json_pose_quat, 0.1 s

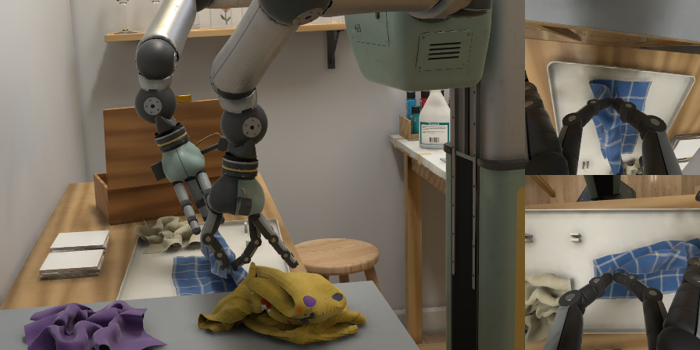R 449 -39 101, -34 6 -94, 11 99 3, 0, tips 0 -8 144, 23 101 131, 0 9 146, -23 101 131. L 442 151 71, 15 -2 -99, 98 -12 15, 0, tips 0 9 144, 23 -103 129, 0 -9 146, -23 -101 131. Base. Camera 666 1471 511, -21 -95 -22, -97 22 -5
{"right": {"position": [0.449, -0.039, 0.101], "rotation": [0.176, -0.052, -0.983, -0.022], "gripper": 0.000, "thumb": [0.000, -0.008, 0.144], "index": [0.023, 0.101, 0.131], "middle": [0.000, 0.009, 0.146], "ring": [-0.023, 0.101, 0.131]}, "left": {"position": [0.442, 0.151, 0.071], "rotation": [0.057, 0.746, 0.662, 0.049], "gripper": 0.000, "thumb": [0.000, 0.009, 0.144], "index": [0.023, -0.103, 0.129], "middle": [0.000, -0.009, 0.146], "ring": [-0.023, -0.101, 0.131]}, "base": [0.000, 0.000, 0.000]}

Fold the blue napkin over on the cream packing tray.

{"right": {"position": [0.431, -0.037, 0.115], "rotation": [0.146, -0.056, -0.988, -0.020], "thumb": [0.000, -0.007, 0.143], "middle": [0.000, 0.005, 0.145], "ring": [-0.023, 0.104, 0.128]}, "left": {"position": [0.430, 0.151, 0.081], "rotation": [0.045, 0.747, 0.663, 0.038], "thumb": [0.000, 0.006, 0.143], "middle": [0.000, -0.005, 0.145], "ring": [-0.023, -0.103, 0.128]}}
